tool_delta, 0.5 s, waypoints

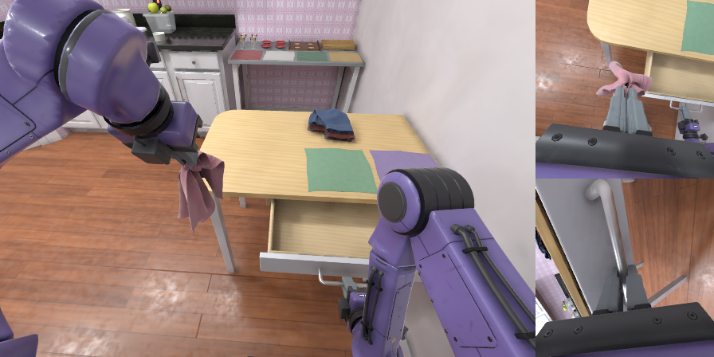R 231 669 234, 7 56 82, -4 83 -56, 12. L -138 241 295, 4 88 47, 100 0 -9, 5. Base. Head 5 45. Camera 1389, 0 71 71, 100 0 0

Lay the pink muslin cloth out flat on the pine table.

R500500500499500502524 L499499499500500499502 B500500500 E500500
